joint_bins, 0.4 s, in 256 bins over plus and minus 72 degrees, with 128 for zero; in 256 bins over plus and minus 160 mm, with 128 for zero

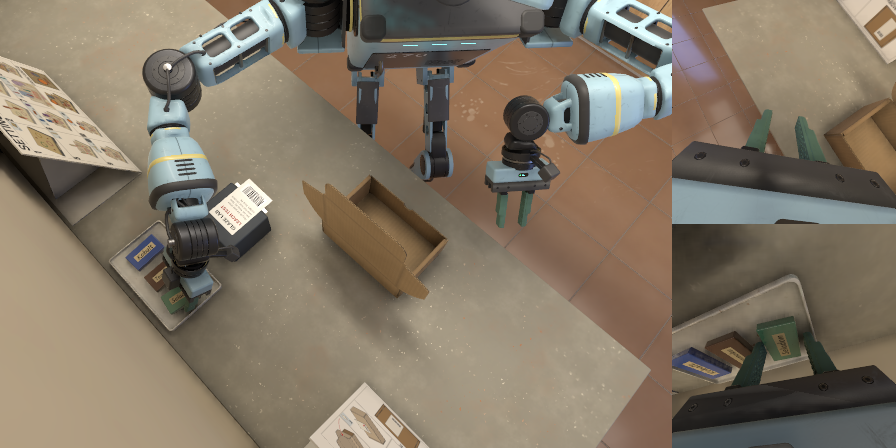R joints 123 62 -102 76 69 -72 -103, 608 -560 23, 23 -34 -91, 84 54 1, 52. L joints 142 34 -107 128 -122 80 -80, 518 120 129, 64 1 -77, 2 -100 0, 34. Torso joints 321. Base. Camera 893 -263 1039, -39 3 -92, 5 100 1

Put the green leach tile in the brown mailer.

127 128 128 127 128 129 128 29 128 128 128 128 128 128 128 78 128 128 128 128
